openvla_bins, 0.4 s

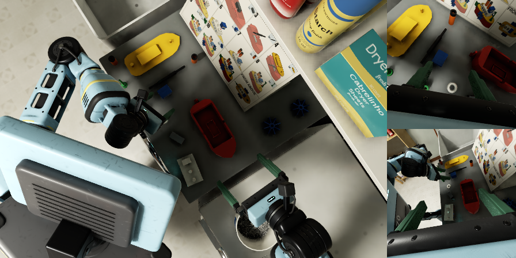R 116 105 745, -51 -56 65, 83 -52 21, 110. L -104 -79 983, 41 -41 81, 79 61 -9, 76. Base. Camera 1069, 0 -8 -100

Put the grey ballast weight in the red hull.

128 128 128 128 128 128 255 133 196 120 127 121 114 176 128 128 128
